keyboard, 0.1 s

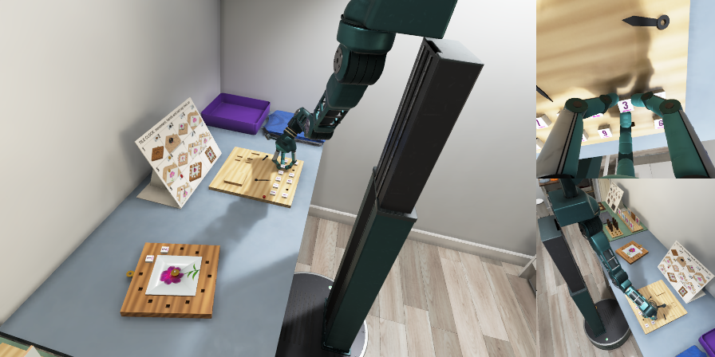R 143 826 1210, 0 100 0, 85 0 53, 21, tips 0 -21 152, 15 9 152, -16 9 152. Base. Camera 857, 5 60 80, 100 -9 0

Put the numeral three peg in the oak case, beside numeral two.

> a1 r12 s2 x14
